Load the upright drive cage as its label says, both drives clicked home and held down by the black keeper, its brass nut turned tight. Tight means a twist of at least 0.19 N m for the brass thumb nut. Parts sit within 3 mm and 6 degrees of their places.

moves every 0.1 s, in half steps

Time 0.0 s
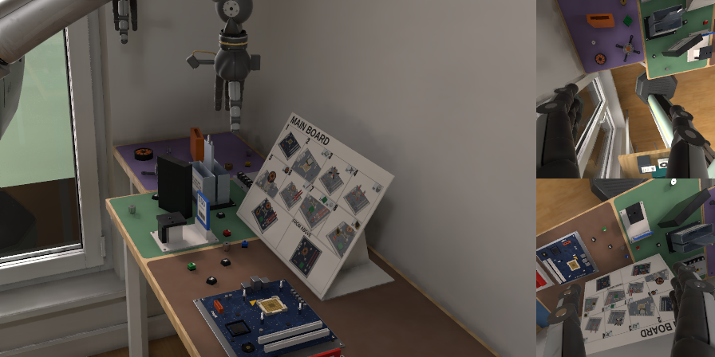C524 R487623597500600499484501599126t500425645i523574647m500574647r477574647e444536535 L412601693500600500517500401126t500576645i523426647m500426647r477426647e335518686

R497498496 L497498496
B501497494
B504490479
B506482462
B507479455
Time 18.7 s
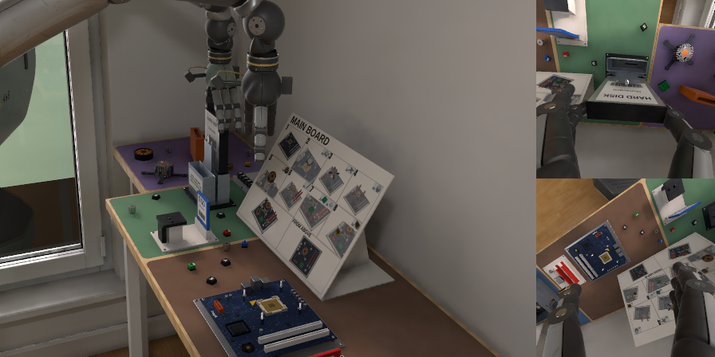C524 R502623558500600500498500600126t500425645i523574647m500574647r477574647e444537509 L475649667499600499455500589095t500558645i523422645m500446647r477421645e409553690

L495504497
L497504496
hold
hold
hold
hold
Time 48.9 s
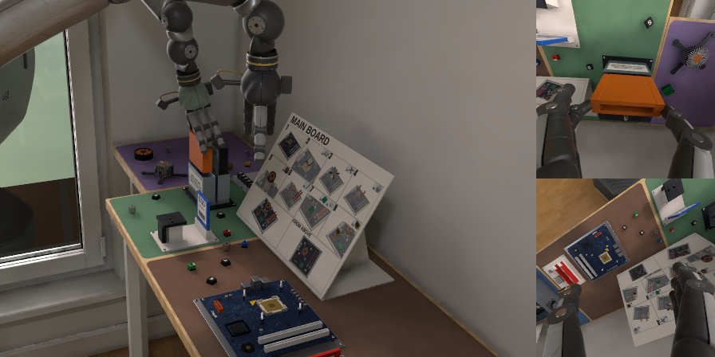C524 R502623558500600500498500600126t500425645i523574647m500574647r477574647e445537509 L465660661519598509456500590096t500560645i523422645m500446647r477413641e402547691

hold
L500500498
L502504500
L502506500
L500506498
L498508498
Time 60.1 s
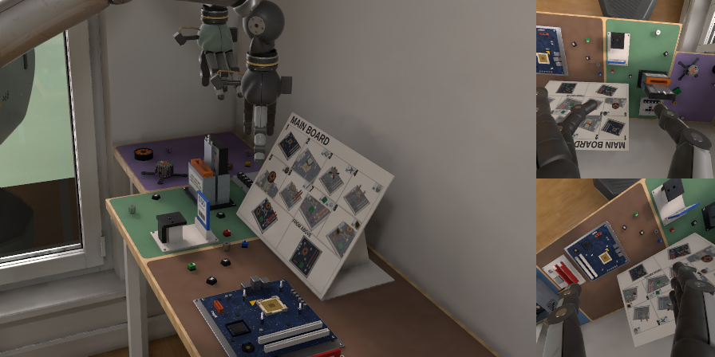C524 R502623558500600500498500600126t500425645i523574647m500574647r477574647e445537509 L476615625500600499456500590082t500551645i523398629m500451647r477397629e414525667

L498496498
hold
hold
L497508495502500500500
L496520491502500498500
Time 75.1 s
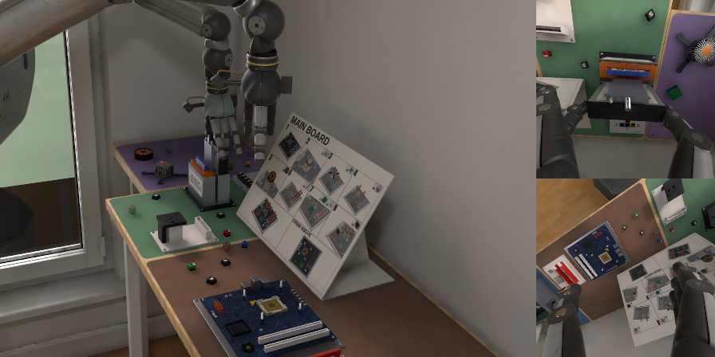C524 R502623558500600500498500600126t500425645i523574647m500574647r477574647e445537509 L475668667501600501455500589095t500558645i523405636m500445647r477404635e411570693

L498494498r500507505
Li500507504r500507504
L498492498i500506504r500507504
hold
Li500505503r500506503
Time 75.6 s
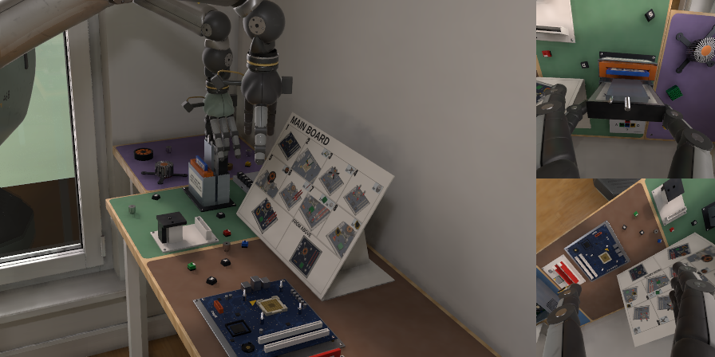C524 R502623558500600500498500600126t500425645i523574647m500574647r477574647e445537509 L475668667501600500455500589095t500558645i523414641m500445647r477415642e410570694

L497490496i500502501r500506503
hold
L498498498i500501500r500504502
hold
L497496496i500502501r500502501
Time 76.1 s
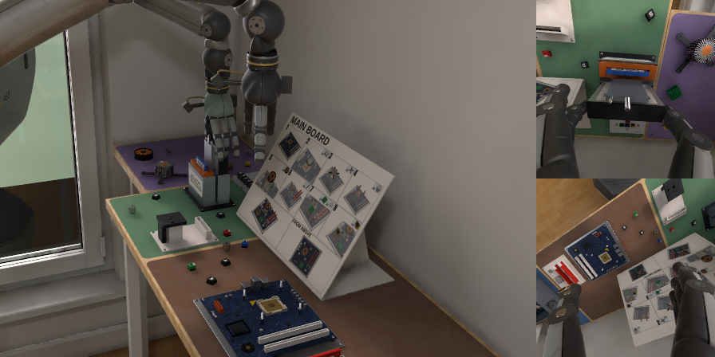C524 R502623558500600500498500600126t500425645i523574647m500574647r477574647e445537509 L474668667501600500455500589095t500558645i523417643m500445647r477421645e410570694

Li500503501
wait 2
Lt500480501i500502501m500532498
Lt500493501i500499500m500511501
Lt500501500m500499500
L498496498
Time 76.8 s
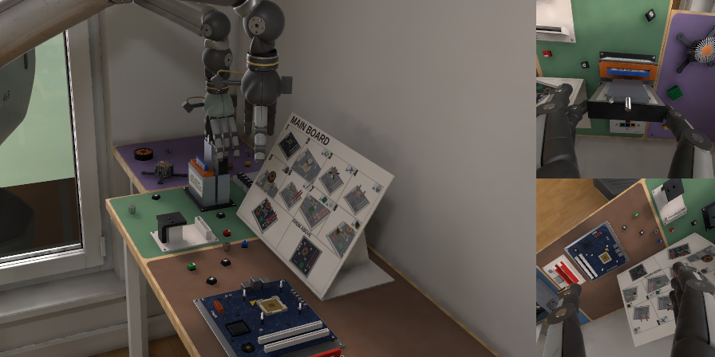C524 R502623558500600500498500600126t500425645i523574647m500574647r477574647e445537509 L475668667501600500455500589099t500560645i523419644m500444647r477422645e410571694

Lm500499500
Lt500501500
Lt500502500m500498500
Lt500506500i500493496m500493500r500492496
Lt500506500i500487492m500493500r500486492
Li500486492m500495500r500486492
Lt500501500i500487491r500487491
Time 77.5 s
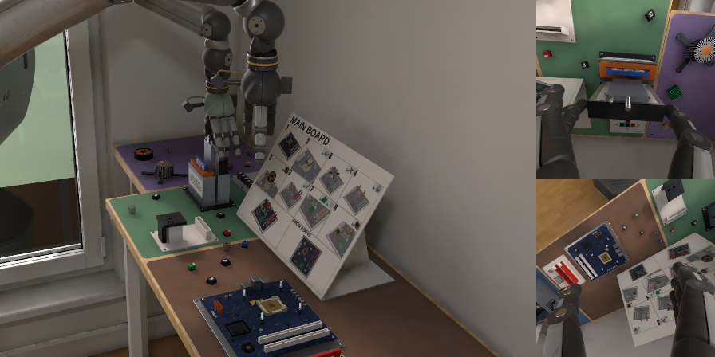C524 R502623558500600500498500600126t500425645i523574647m500574647r477574647e445537509 L475668667501600501455500589112t500566645i523409638m500436647r477411639e411570694

Li500490492r500488491
Li500492494r500490492
hold
hold
L498486498
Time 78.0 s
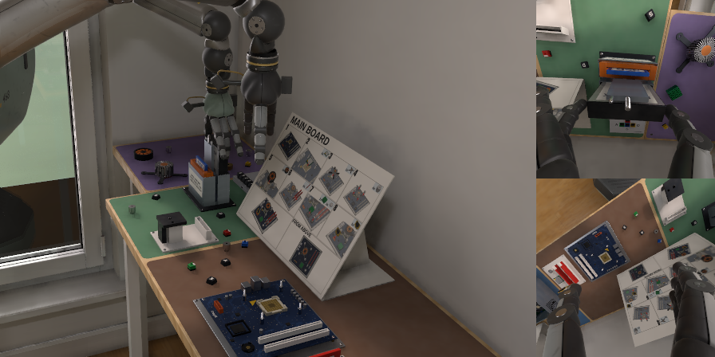C524 R502623558500600500498500600126t500425645i523574647m500574647r477574647e445537509 L475668667501600501455500589112t500566645i523398630m500436647r477399630e411570694

L498472498i500499499r500499499
L497460496
L494454489t500499500m500501500
L488462470t500495500m500505500e503482495
L478476445t500492500m500508500e512472487
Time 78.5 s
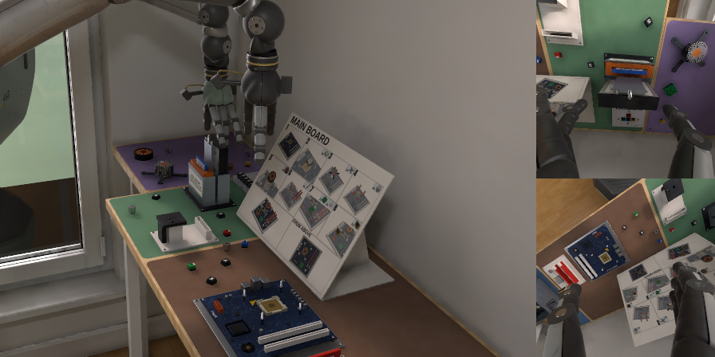C524 R502623558500600500498500600126t500425645i523574647m500574647r477574647e445537509 L474659664501600500455500589110t500564645i523397629m500437647r477398629e409567694

L468494417t500489500m500511500e521478483
L460510396t500491500m500511500e534492477
L453522383t500493500m500512500e543500473
L455528383t500494500m500512500e552504465
L455536383498500502500t500494500m500505500e562510456
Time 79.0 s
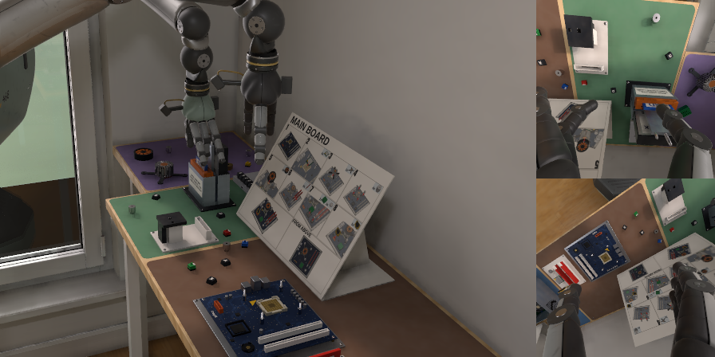C524 R502623558500600500498500600126t500425645i523574647m500574647r477574647e445537509 L464662636501600501455500589083t500554645i523397629m500454647r477398629e418564687

L455542385t500493500m500505500e569514447
L455548385t500492500m500503500e574518433
L459550394t500501500m500504500e570526432
L465552411t500493500i500503503m500516498r500503503e559534439
L474550434t500501500i500500501m500501500r500499500e543542452
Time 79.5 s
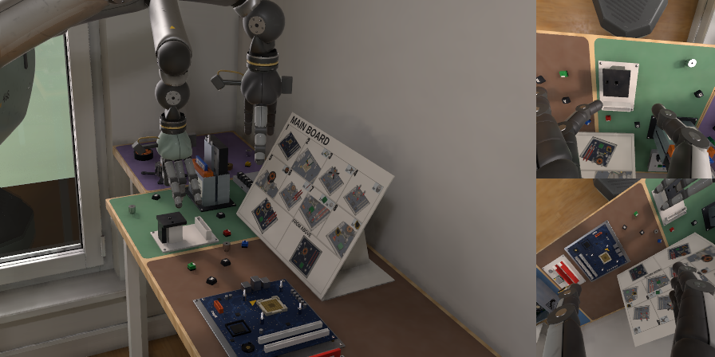C524 R502623558500600500498500600126t500425645i523574647m500574647r477574647e445537509 L453676607500600501455499589070t500548645i523398629m500461647r477398629e437570670

L484540463t500496500e524538477
L492528483t500497500i500499499r500499499
L497514496
hold
Lr500498498
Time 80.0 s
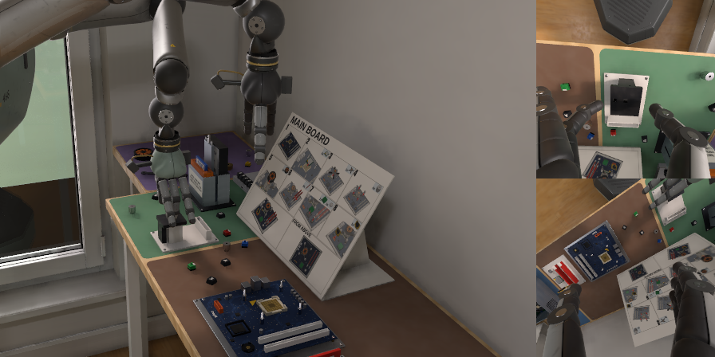C524 R502623558500600500498500600126t500425645i523574647m500574647r477574647e445537509 L451683603500600500455500589066t500544645i523399630m500460647r477399631e440576666

L498498498i500498498r500497497
L498500498
L498508498
L498520498498500500500
L498528498
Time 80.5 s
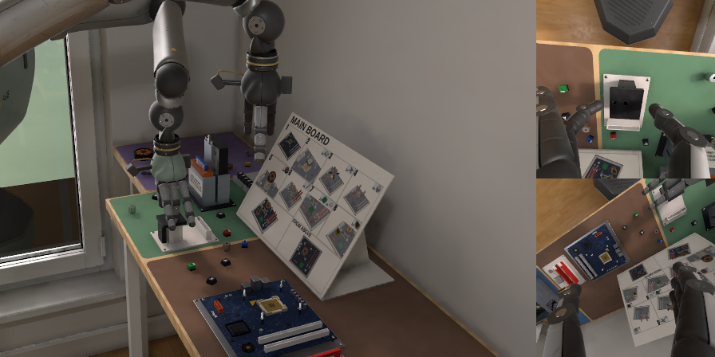C524 R502623558500600500498500600126t500425645i523574647m500574647r477574647e445537509 L451686603500600499455500589066t500543645i523399631m500460647r477399631e440578666

L498528498t500499500i500498498m500502500r500498498
L499522496500500498500t500496500m500505500
L497516496
Lt500495500i500498498m500505500
Lt500495500m500505500
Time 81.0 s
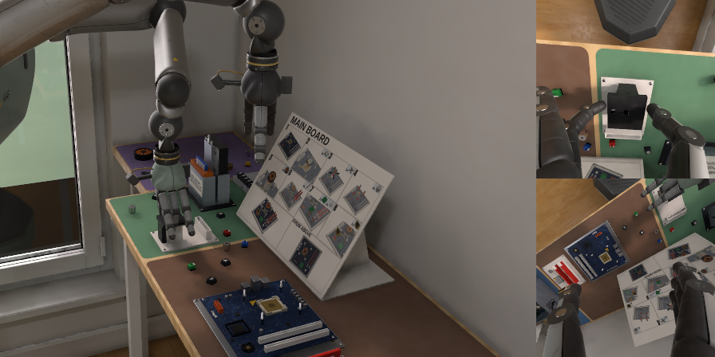C524 R502623558500600500498500600126t500425645i523574647m500574647r477574647e445537509 L451691602500600499455501589058t500540645i523400631m500465647r477400632e441582665

Lt500495500m500505500
Lt500495500m500505500
Lt500495500m500505500
Lt500495499i500498498m500507499
Lt500487497i500501500m500521494r500501500
Lt500478494i500503503m500533488r500503503
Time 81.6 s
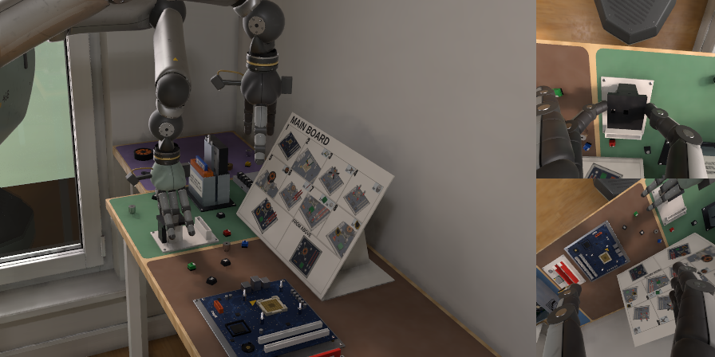C524 R502623558500600500498500600126t500425645i523574647m500574647r477574647e445537509 L451691602500600499455501589049t500535645i523402633m500469647r477402633e441582666

Lt500476493i500506504m500536486r500506505
L498488498t500475493i500505504m500537486r500506504
L498472498i500506504r500506504
L498446500i500507504
L498424502t500475493i500505504r500506504e490450510
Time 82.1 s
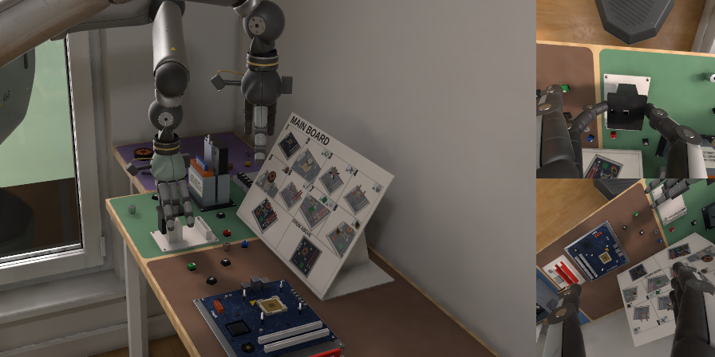C524 R502623558500600500498500600126t500425645i523574647m500574647r477574647e445537509 L451682603500600499455501589048t500534645i523411640m500469646r477410639e440578667

L501412514i500506504r500507504
L507410531i500506504
L515416560i500503502e449444550
L524424587r500504502e433438559
L529436606e423458563
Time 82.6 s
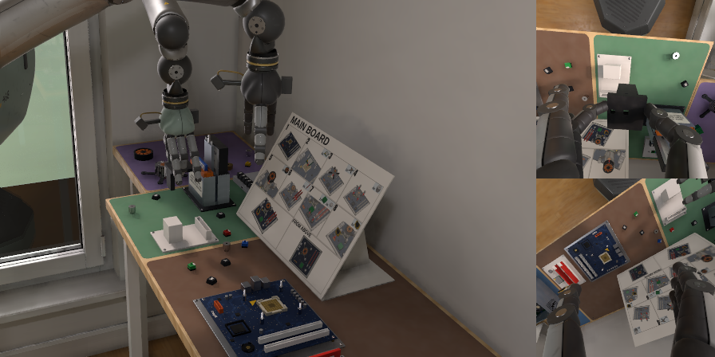C524 R502623558500600500498500600126t500425645i523574647m500574647r477574647e445537509 L456660618501600499455502589048t500534645i523415643m500469646r477417643e428562678

L532450614i500499499r500504502e425486561
L533462618e430498554
L533472618
L534480615i500502501r500502501
L531490608
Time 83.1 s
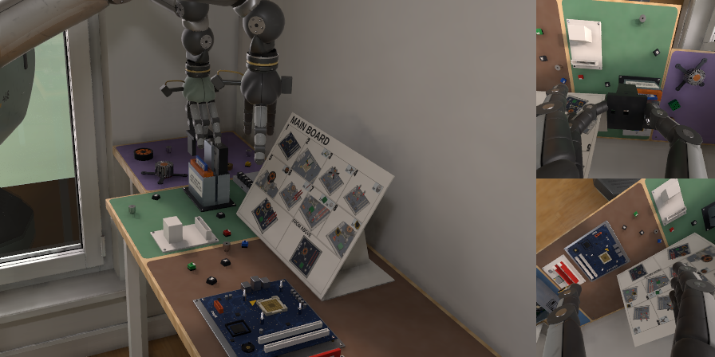C524 R502623558500600500498500600126t500425645i523574647m500574647r477574647e445537509 L465652651500600498455502589048t500534645i523415642m500469646r477421645e409562693

L524500587
L517508564
L510514537
L503516514
L500508500500500500500
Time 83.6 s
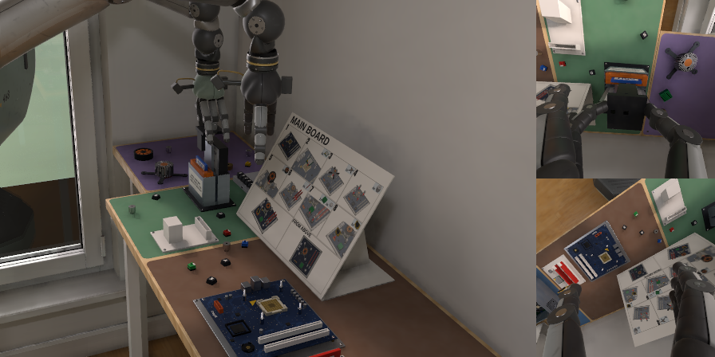C524 R502623558500600500498500600126t500425645i523574647m500574647r477574647e445537509 L468656664500600499455501589048t500534645i523417643m500469646r477421645e405565696

L499500496500500500500
hold
hold
hold
L497500496
L497504496
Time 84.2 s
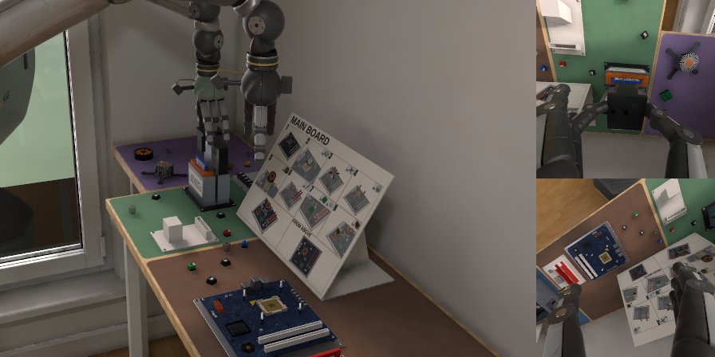C524 R502623558500600500498500600126t500425645i523574647m500574647r477574647e445537509 L468656663500600499455501589048t500534645i523417643m500469646r477421645e405565696

L498506498
L498508498
L498508498e505496497
L498506498
L499506496
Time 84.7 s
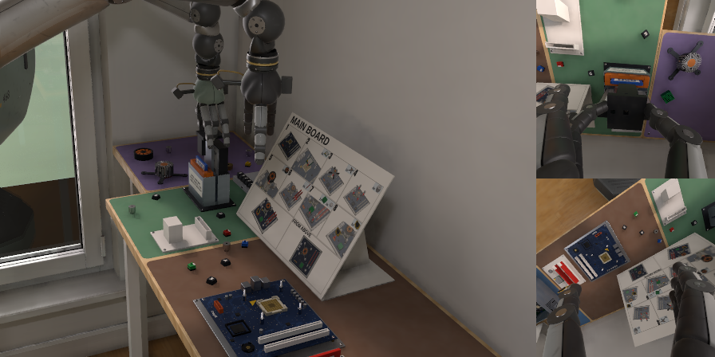C524 R502623558500600500498500600126t500425645i523574647m500574647r477574647e445537509 L468659663500600499455501589048t500534645i523417643m500469646r477421645e406565695

L497508496
L498506498
L498506498
L498508498
L498508498
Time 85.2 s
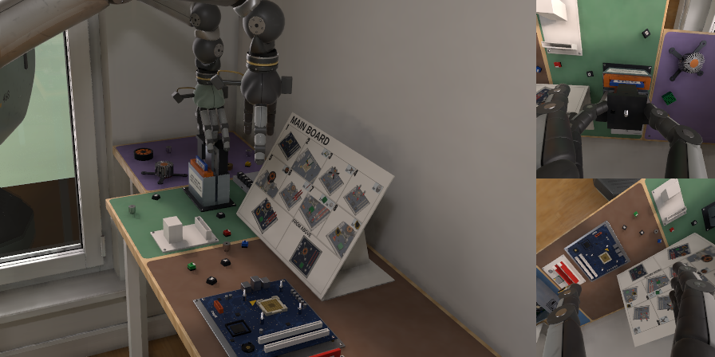C524 R502623558500600500498500600126t500425645i523574647m500574647r477574647e445537509 L468662663500600499455501589048t500534645i523417643m500469646r477421645e406566695

L498506498
L497506496t500481495i500501500m500528491
L497504496t500494499m500510498
L498502498t500501500i500499500m500500501
Li500499500m500499500
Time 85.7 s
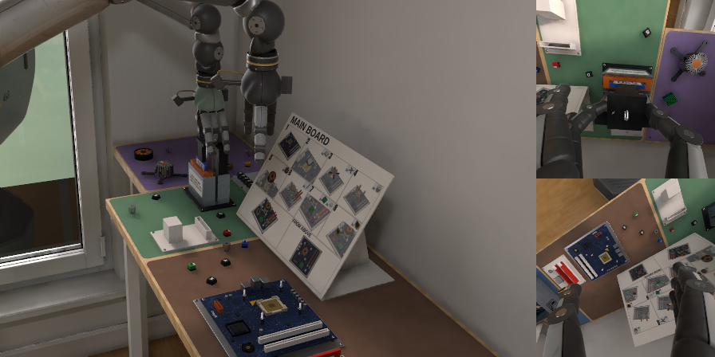C524 R502623558500600500498500600126t500425645i523574647m500574647r477574647e445537509 L468663663500600499455501589051t500536645i523416643m500468647r477421645e407567695

Lt500501500
Lt500501500m500500499
Lt500503500m500498500
Lt500507500i500494496m500493500r500492496
Lt500507500i500490494m500491500r500486492
Lt500504500i500489493m500494500r500486492
Li500490493r500487492
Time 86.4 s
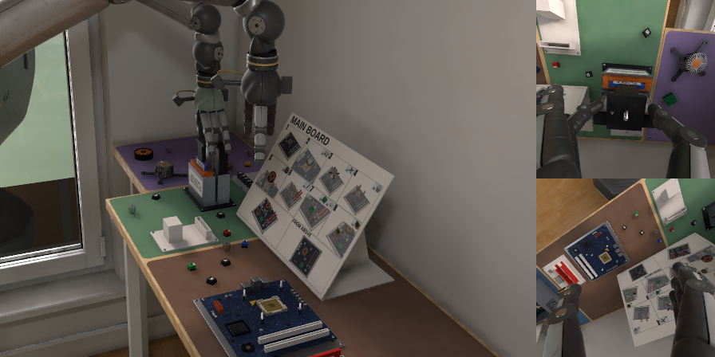C524 R502623558500600500498500600126t500425645i523574647m500574647r477574647e445537509 L468664663500600499455501589065t500542645i523408638m500459647r477410639e406567695

L497492496i500494495r500489492
L497482496i500496496
L498466500502504500500i500496496
L500446508502514500500i500496496r500496496
L502440518500532500500t500497500i500492493m500503500
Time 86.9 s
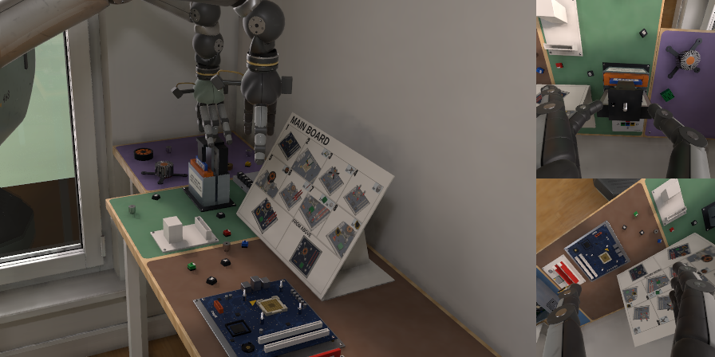C524 R502623558500600500498500600126t500425645i523574647m500574647r477574647e445537509 L468659664500600499457500591066t500542645i523406636m500459647r477400632e405565695

L505454536500558500500t500494500m500506500e492480500
L510476549500580500500t500490500i500492493m500510500e497480496
L512496559500594500500t500488500m500511500e501486496
L513510563502602500500t500495499i500496496m500507499r500497497e504496497
L514522565502606500500t500499500i500496496m500501500r500496496e509500496
